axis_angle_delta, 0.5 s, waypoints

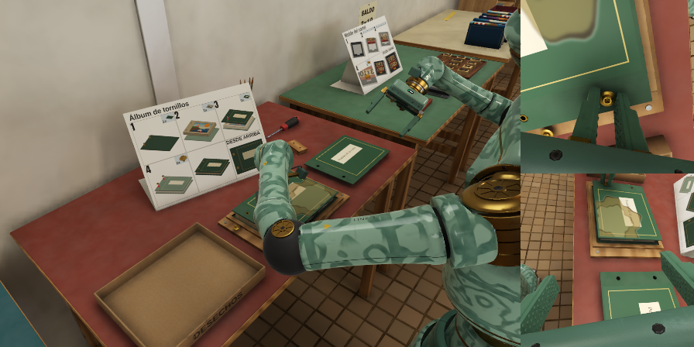R 455 -233 1028, 20 81 -55, 93 2 37, 110. L 532 198 876, 0 0 -100, -87 49 0, 16. Base. Camera 61 764 1554, 55 -61 -57, -75 -66 -3

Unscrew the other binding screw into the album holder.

right position: 0.0 0.0 0.0
left position: 0.0 -0.1 -0.1; rotation: 0.00 0.01 -1.00 6.9; gripper: 3.1
base: 0.0 0.0 0.0
